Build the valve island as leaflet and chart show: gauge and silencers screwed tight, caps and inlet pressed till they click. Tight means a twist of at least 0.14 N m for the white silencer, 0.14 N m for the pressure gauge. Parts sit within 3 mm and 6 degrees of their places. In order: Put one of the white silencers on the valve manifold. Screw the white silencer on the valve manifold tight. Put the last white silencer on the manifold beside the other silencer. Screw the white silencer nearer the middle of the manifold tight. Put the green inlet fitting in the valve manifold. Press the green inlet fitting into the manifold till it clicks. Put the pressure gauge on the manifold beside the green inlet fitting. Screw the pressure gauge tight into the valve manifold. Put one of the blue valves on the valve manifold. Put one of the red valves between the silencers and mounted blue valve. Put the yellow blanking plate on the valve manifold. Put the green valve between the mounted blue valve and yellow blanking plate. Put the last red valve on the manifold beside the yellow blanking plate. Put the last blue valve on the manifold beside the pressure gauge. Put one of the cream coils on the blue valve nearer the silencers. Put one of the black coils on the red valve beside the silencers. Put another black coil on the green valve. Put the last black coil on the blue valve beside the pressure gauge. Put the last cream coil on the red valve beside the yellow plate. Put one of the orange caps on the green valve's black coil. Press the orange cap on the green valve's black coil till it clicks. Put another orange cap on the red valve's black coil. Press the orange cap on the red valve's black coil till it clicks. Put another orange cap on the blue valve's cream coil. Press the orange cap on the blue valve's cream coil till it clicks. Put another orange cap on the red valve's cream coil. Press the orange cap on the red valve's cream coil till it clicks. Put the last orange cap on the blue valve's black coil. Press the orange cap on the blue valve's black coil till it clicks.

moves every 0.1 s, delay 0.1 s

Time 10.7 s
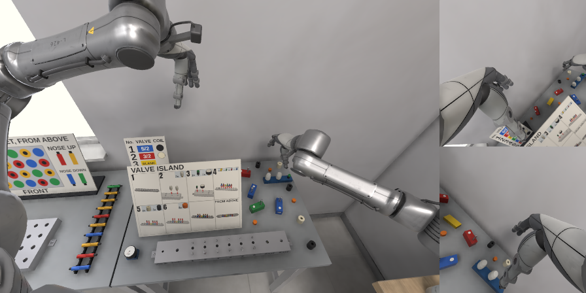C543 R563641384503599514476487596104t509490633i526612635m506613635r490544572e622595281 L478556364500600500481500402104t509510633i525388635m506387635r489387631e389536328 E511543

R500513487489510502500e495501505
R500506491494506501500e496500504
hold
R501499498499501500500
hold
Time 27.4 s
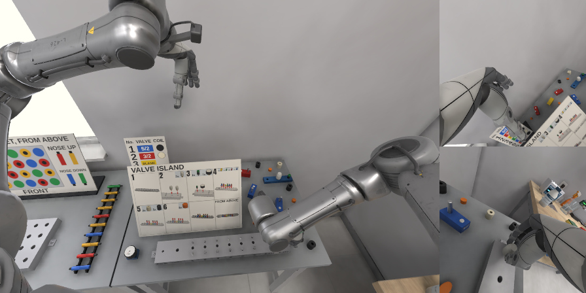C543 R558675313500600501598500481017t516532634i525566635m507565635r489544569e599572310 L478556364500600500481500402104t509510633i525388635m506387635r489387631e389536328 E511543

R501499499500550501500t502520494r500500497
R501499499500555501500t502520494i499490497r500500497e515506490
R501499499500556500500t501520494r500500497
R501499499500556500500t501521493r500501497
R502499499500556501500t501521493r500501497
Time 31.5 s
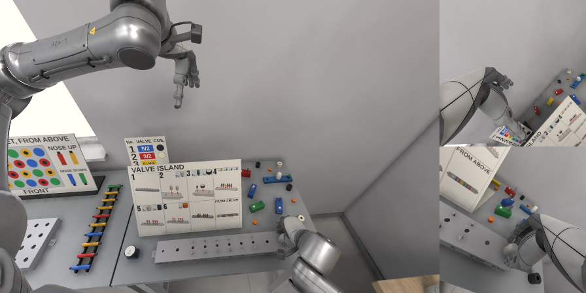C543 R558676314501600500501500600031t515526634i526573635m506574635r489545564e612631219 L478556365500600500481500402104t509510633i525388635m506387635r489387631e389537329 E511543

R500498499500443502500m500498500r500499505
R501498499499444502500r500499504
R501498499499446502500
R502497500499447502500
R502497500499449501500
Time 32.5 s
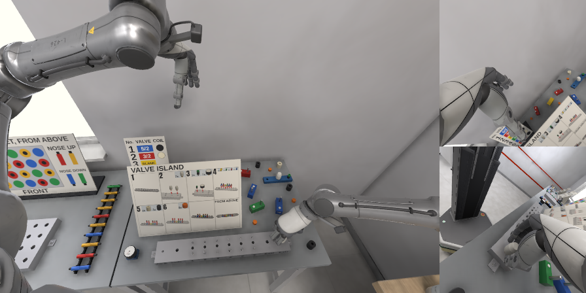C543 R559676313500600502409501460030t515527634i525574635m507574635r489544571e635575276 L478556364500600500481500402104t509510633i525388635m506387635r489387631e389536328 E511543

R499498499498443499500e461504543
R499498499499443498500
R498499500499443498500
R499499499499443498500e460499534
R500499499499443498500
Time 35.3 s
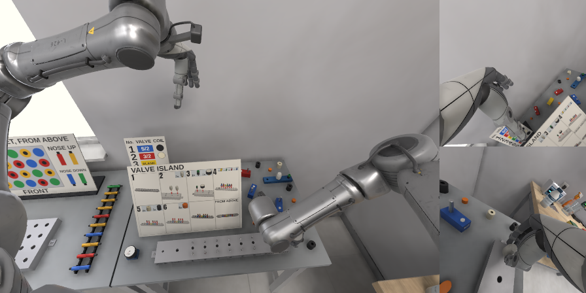C543 R559676313500600500599500483021t515529634i526566636m507566635r489544571e598571310 L478556364500600500481500402104t509510633i525388635m506387635r489387631e389536328 E511543

R500499499500552500500t502522493i498491496m499489495
R500499499500555500500t502520494r500500497
R501499499500556501500t501520494i498491497m500489495r500500497e521506486
R501499499500556501500t501520494r500500497
R501499499500556501500t501520494r500500497
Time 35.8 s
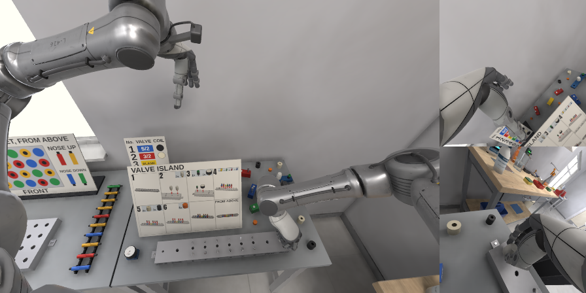C543 R558676313500600500549500413017t516532634i525566634m507564635r489544567e606575305 L478556364500600500481500402104t509510633i525388635m506387635r489387631e389536328 E511543

R501499499500556500500t501520494r500501497e530504477
R501499499500556500500t501520494r500501497
R502499499500556501500t501520494r500501497
R502499499500556501500t501520494r500501498e536500465
R502499498501556501500t501520494r500501498
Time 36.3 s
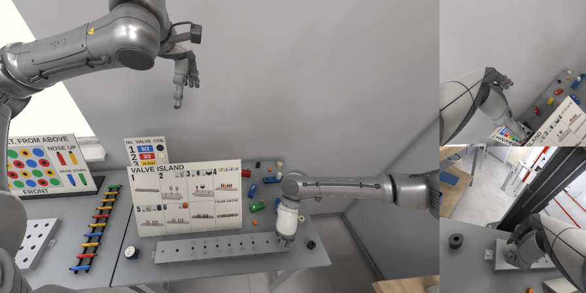C543 R558676313501600500454500411017t516532634i525566635m507565635r489545562e622577292 L478556364500600500481500402104t509510633i525388635m506387635r489387631e389536328 E511543

R502499498501556501500t501520493m499488495r500502499e533496462
R502500498501555501500t501520493
R503500498501553500500t501520494
R502500497501551501500t500519494e524518449
R501500497501550501500t500519494i499490497
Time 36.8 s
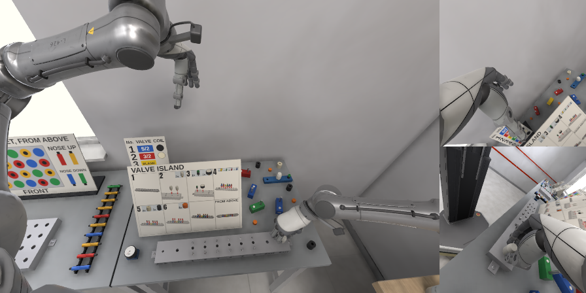C543 R558676313502600500401501487017t516533634i525566635m507565635r489547560e637575274 L478556364500600500481500402104t509510633i525388635m506387635r489387631e389536328 E511543

R500500496501551501500t500519494e508560423
R499500496501553501500t500519494e493571418
R500500496502555500500t500519494i498492498
R499500497502557500500t500520494
R499499497502557499500t500519494
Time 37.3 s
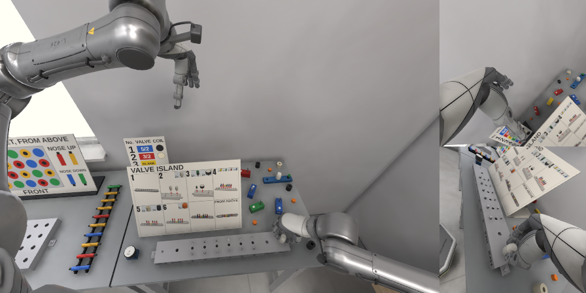C543 R558676313500600499429501570017t516532634i526566635m507565635r489547560e637603238 L477556364500600500481500402104t509510633i525388635m506387635r489387631e388536328 E511543

R500500497501557499500t500519494i499491497
R499500498501557499500t500519494e428561471
R499500498501557499500t500519494
R499499498500552499500t500519494
R499499498500546499500t500519494
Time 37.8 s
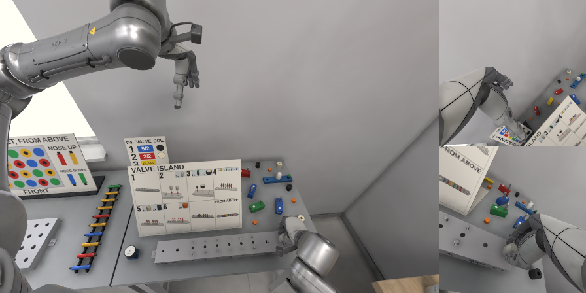C543 R559676314499600500521500598017t516532634i526566635m507565635r489547560e606635217 L478556364500600500481500402104t509510633i525388635m506387635r489387631e389537328 E511543

R499499498500532498500t500519494e453519508
R499499498500515498500t500519493
Rt500519494
Rt500519494
Rt500518494i498492497
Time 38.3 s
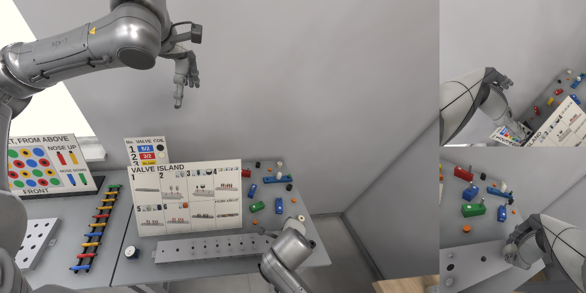C543 R559676313500600501563500578017t516532634i526566635m507565635r489547560e586644218 L478556364500600500481500402104t509510633i525388635m506387635r489387631e389536328 E511543

Rt500509498i499496499m499494498
Rt500499500i501500500m500499500
R499500499500499500500i500501500m500501500
R500500499500497500500t500499500
R500500498500487500500i499501500m500501500
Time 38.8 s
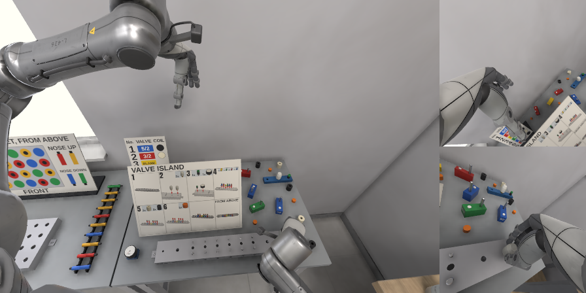C543 R559676313500600501562499578019t515531634i527567635m507566636r489547560e586644218 L478556364500600500481500402104t509510633i525388635m506387635r489387631e389536328 E511543

R500500499500473500500t500499500i500501500m500501500
R500500499500459500500t499495500i500506500m500506500r500499501e560473500
R500499499500449501500i500507500m500509499r500498505
R501499499500444501500t499497500i499505500r500499506
R501499499500442501500t500501500m500503499r500499506e576439529
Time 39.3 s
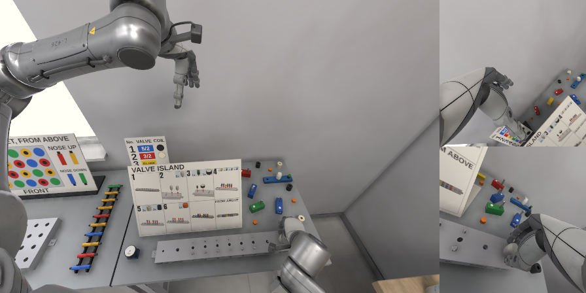C543 R558676313501600500514500599029t515527634i526573635m507572636r489546562e608634218 L478556365500600500481500402104t509510633i525388635m506387635r489387631e389537329 E511543

R500498499500442502500t500501500m500499500r500499505
R500498499499442502500r500498505
R501498499499443502500
R502497500499446502500
R502497500499449502500
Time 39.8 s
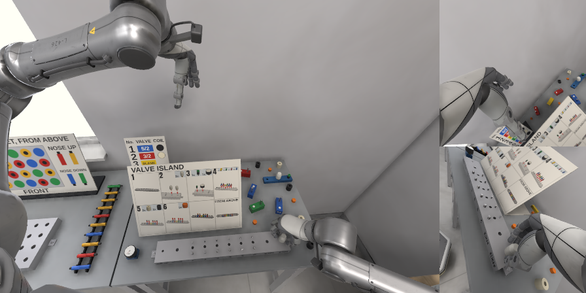C543 R557677313502600500423501563031t515527634i525574635m507574635r489543571e638601241 L478556365500600500481500402104t509510633i525388635m506387635r489387631e389536328 E511543

R502497501499451501500e493431583
R503497501499451500500
R500497500499448500500
R497497499498444500500
R497497498498442500500
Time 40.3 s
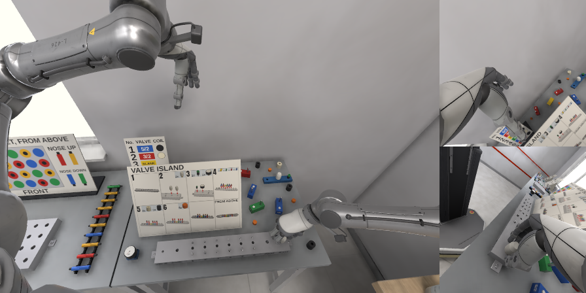C543 R559677313501600502402501480031t515527634i525574635m507574635r489543571e636574275 L478556364500600500481500402104t509510633i525388635m506387635r489387631e389536328 E511543

R498497499498442499500e462506543
R499498500499442499500
R498498500499441498500e458501540
R498499499499441498500
R499499499500442498500e459497533
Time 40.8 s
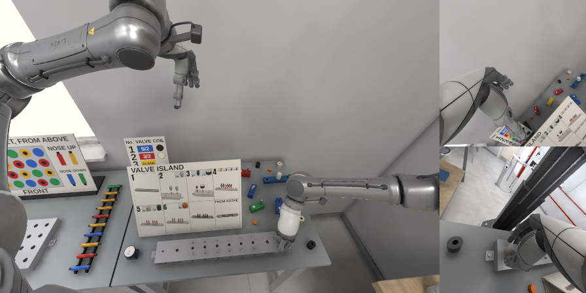C543 R558676313499600501466501406031t515527634i525574635m507574635r489543571e620576294 L478556364500600500481500402104t509510633i525388635m506387635r489387631e389536328 E511543

R500499499500442498500
R500498500500442498500
R500499499500442499500
R500499500501442499500e474492517
R500499499501441499500
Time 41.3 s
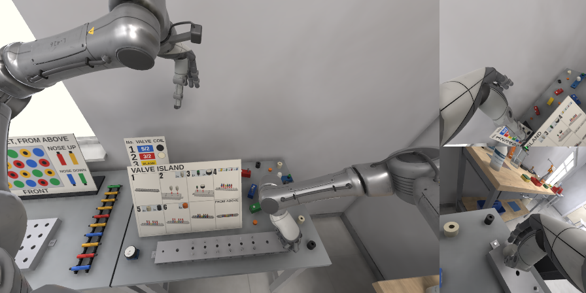C543 R559676313499600500562501421031t515527634i525574635m507574635r489543571e604574306 L478556364500600500481500402104t509510633i525388635m506387635r489387631e389536328 E511543

R499499499501443499500
R500499499501448499500
R500499499501457499500
R500499499501474499500
R499499499501490500500
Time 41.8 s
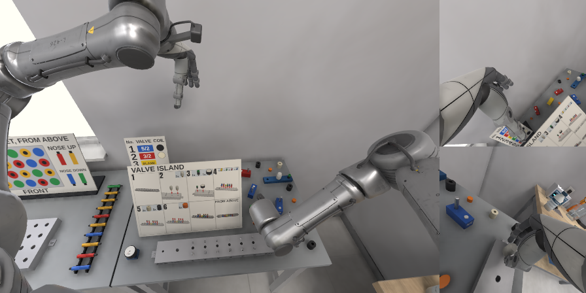C543 R559676313500600500600500502031t515527634i525574635m507574635r489543571e597569312 L478556364500600500481500402104t509510633i525388635m506387635r489387631e389536328 E511543

R500499499
hold
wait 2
Rt500503500i500497500m500497500
R501498499t501504500i500495500m500495500
R501498500500501500500
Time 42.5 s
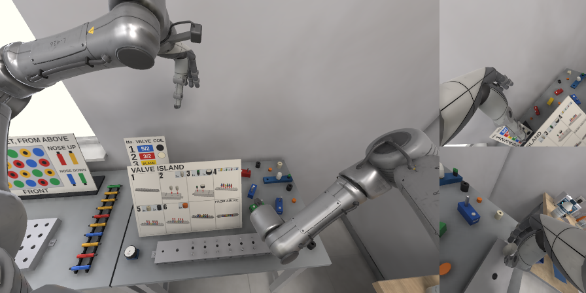C543 R558676313500600500599500511028t515528634i525573635m507573635r489543571e596568312 L478556364500600500481500402104t509510633i525388635m506387635r489387631e389536328 E511543

Rt501504500i500495500m500495500
R500499499500501500500t500499500i500495500m500495500
R501499499500502500500i500495500m500495500
R501499499500504500500i500499500m500498500
R500499499500508500500t501508498i499496498m499497498r500500499
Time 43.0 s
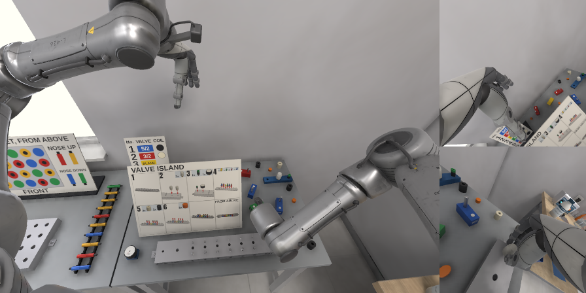C543 R559675313500600500600500508021t515529634i526566636m507566636r489543571e596568312 L478556364500600500481500402104t509510633i525388635m506387635r489387631e389536328 E511543

R500499499500519500500t502517496i499493498m499494497r500500497
R500500499500533500500t502523493i498490496m499491495
R500499499500545500500t502521494r500500497
R501499499500553500500t502521494i498490497m500491497r500500497
R501499499500557500500t501520494i499489497r500500497
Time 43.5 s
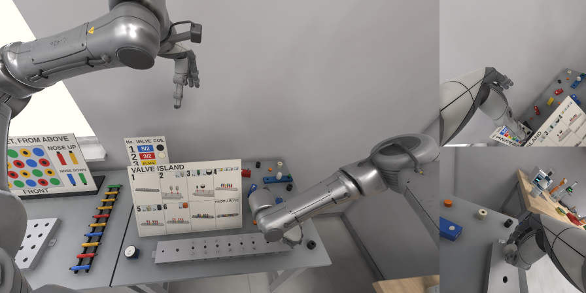C543 R559676313500600500591500458017t516532634i525566635m506565634r489543568e599570310 L478556364500600500481500402104t509510633i525388635m506387635r489387631e389536328 E511543

R501499499500558501500t501520494r500500497
R501500499500557501500t501520494r500501497
R502500499500557501500t501520494m499491496r500501497
R502500499500557500500t501520494r500501497e530504478
R502500499500558500500t501520493r500501498
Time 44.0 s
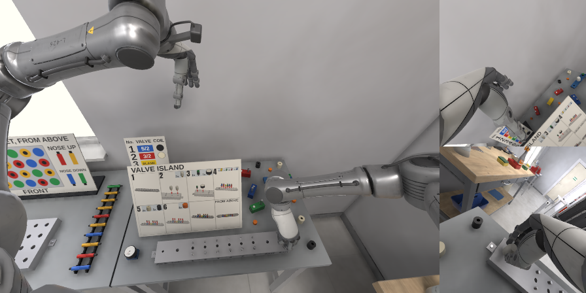C543 R558675313500600501522500402016t516532634i526565635m507565635r489544563e610575302 L478556364500600500481500402104t509510633i525388635m506387635r489387631e389536328 E511543

R502500499500558501500t501521493m500492496r500501498e535500471
R502500499500558501500t501521493r500501499
R502500499500557501500t501520493r500502499
R502500498501557501500t501520493
R503500498501557501500t501520494e532494462
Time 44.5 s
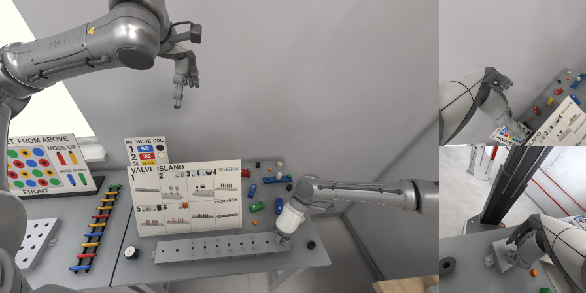C543 R558676313501600500422500437016t516533634i526565635m507565635r489546560e627575287 L478556364500600500481500402104t509510633i525388635m506387635r489387631e389536328 E511543

R503500498501556500500t501520494
R502500498501552501500t500519494i497489496e525510455
R501500497501549501500t500518494e522535439
R500500497501549501500t500519494
R499500497502552501500t500519494
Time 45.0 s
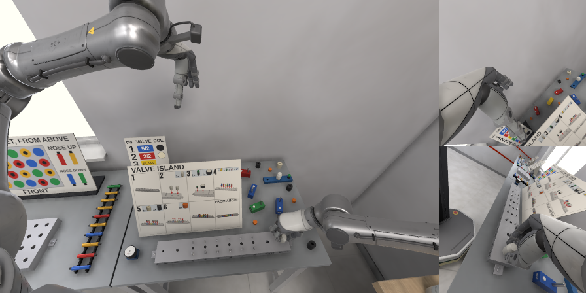C543 R559676313501600499403502524017t516533634i526566636m507566635r489547560e641579265 L478556364500600500481500402104t509510633i525388635m506387635r489387631e389536328 E511543

R499500497502555501500t500519494
R500500497502557500500t500520494
R500500498502558499500t500520494
R500500498502558499500t500519494
R500500498501558499500t500519494m500491497
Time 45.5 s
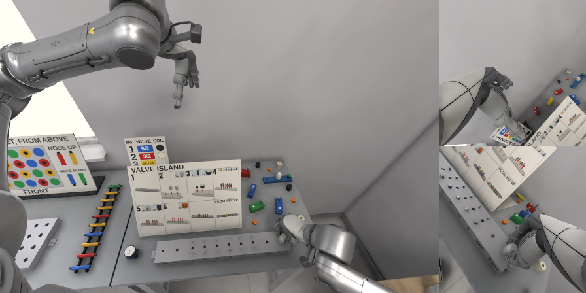C543 R558676314500600499456501590017t516533634i525566635m507565635r489547560e630614229 L477556364500600500481500402104t509510633i525388635m506387635r489387631e389536328 E511543

R500500499501558499500t500519494
R500500499501556499500t500519494e421549491
R499500498500549498500t500519494
R499500498500536498500t500520494
R500499499500519499500t499519494
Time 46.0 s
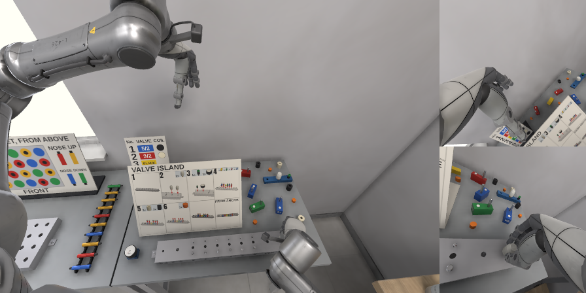C543 R559676314499600500555500584017t516533634i526566635m507565635r489547560e595641218 L478556365500600500481500402104t509510633i525388635m506387635r489387631e389536329 E511543

R500499499500506499500t499519494
Rt499520493
Rt499520493m499492496
Rt499511497i499493498m500495498
R500500499t500501500i500499500m500499500
R500500499500499500500t500499500i500501500m500501500
